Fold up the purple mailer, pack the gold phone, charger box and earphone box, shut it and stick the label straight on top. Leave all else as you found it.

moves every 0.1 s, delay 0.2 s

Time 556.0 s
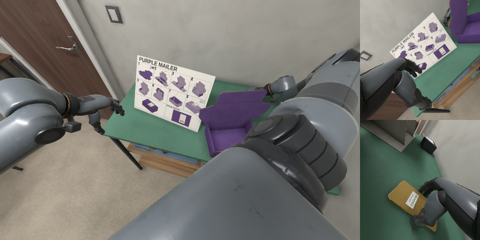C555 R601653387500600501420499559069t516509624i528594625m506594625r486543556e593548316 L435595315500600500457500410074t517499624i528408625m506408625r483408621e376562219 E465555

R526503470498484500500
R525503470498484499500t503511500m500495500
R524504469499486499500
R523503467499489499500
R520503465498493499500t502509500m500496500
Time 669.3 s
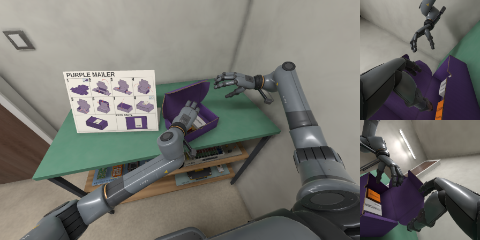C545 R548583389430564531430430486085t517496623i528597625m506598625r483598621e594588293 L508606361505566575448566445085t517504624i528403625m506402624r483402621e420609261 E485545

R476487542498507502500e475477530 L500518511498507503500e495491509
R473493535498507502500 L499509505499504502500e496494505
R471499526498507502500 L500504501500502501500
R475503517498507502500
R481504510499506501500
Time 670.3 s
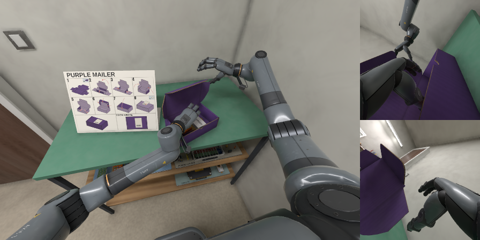C545 R531578414431561539434425503085t517496623i528597625m506598625r483598621e578579311 L510615367509569572438561450083t515502624i528403625m506402624r483402621e420604267 E485545

hold
R499501501 Lt503504499
R499502501 Lt504504499
hold
Lt504504500
hold
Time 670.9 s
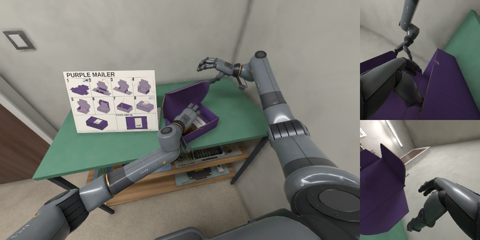C545 R530579414431561539434425502085t517496623i528597625m506598625r483598621e578579311 L509615368509569572438561450084t516503623i528403625m506402624r483402621e420604267 E485545

Lt504505500
hold
L499505501
hold
L499506501t504506499
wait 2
L499506502t505507498
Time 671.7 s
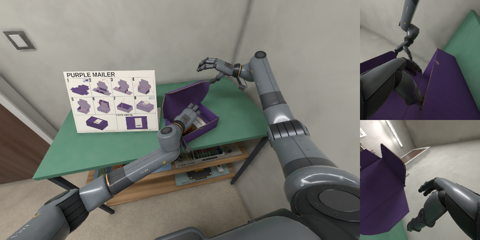C545 R530579414431561539434425502085t517496623i528597625m506598625r483598621e578579311 L510615368509569572438560450083t516502624i528403625m506402624r483402621e420604268 E485545

Lt505508498
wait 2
R490503496499499500500 Lt506508498
R482505490
R489505488500499500500 Lt506509498
R502503489
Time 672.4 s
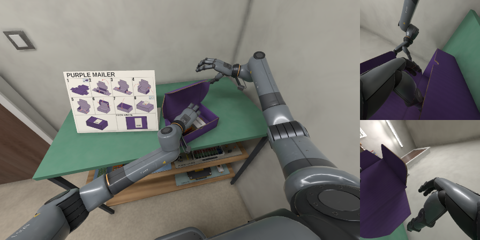C545 R528579413431562538434425502085t517496623i528597625m506598625r483598621e578580311 L510615368509569572438560450084t516503623i528403625m506402624r483402621e420604268 E485545

R508503488
R509505486t503502501 Lt507508499
R508506484 Lt507508499
R507506483t504502501e515509484
R503506483
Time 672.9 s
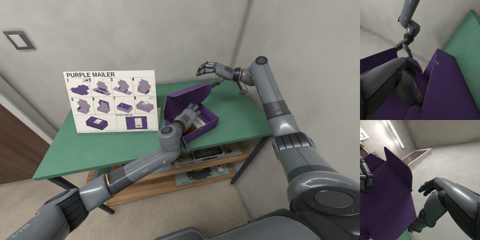C545 R530581405431562539434425501086t515495623i528597625m506598625r483598621e583586305 L510615368509569572437560450085t516504623i528403625m506402624r483402621e420604268 E485545

R498506483
R494504483t504501501 Lt508509498
R491503485
R489502487
R487501487
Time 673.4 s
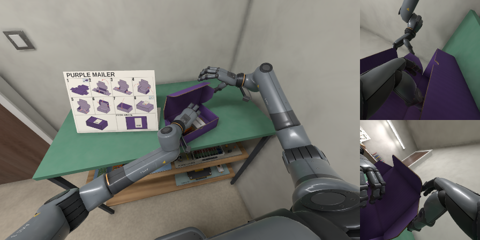C545 R530583396431562538434425501085t517496624i528597625m506598625r483598621e589591296 L510615368509569572437560450084t516504624i528403625m506402624r483402621e420604268 E485545

R482502485
R481502484t502502500 L498504499500499498500
R500497493t501501500r500498500 L496489489500497497500
R522491504t500505501i500497501m500499500r500495500e507492501 L492473477501494495500
R533488515t499506501i500496501m500498500 L486466467502493495500t501502500
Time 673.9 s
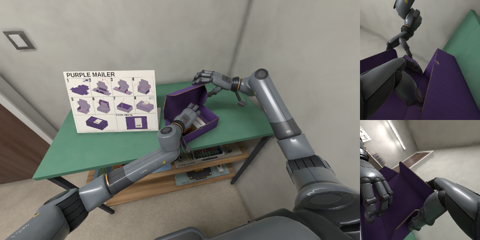C545 R522583388431562538434425501086t517495624i528598625m506598625r483598621e591595290 L509615367509569572438560450085t518504623i528403625m506402624r483402621e420604267 E485545

R531491521t499507501r500501500 L481470461502493496500t495495501
R519496526t500505501i500497500m500498500r500504500 L474474461502493497500t494493502
R507501527t500495499i500503499m500501500 L468476465502493497500t495494501e478504474
R498503522t500494499 L462475472502492496500e475500475
R494503515 L458474480502492496500
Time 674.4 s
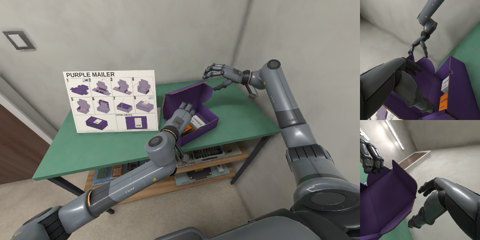C545 R535579398431561538434425501076t517502625i528593626m506596625r483597621e590589296 L499599349505566575449566445088t518507623i528403625m506402624r483402621e412608257 E485545

L455472488501493497500
R499501502 L454472498501493497500
L459474514502493497500
R500500500 L466478528502493497500e491489508
L480488536501493496500e503494517
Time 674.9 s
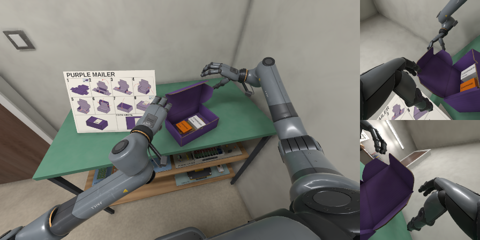C545 R534580403431561538434425502084t517496624i528597625m506597625r483598621e586586302 L477585342500564577461571441085t517504624i528403625m506402624r483402621e399606246 E485545

L494498537501493496500e515501520
L503503529502493497500e521506517
L505503519502493497500
L503502509
hold
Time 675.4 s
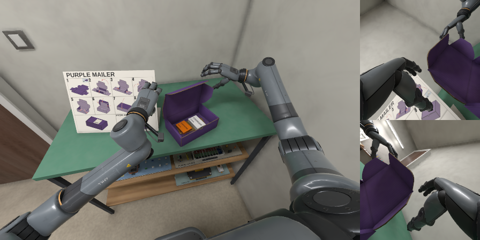C545 R534580403431561538434425502085t517496624i528597625m506597625r483598621e586586301 L470582359494562578473574439085t517504624i528403625m506402624r483402621e402604253 E485545

L500500500501500500500
hold
hold
hold
R500500500
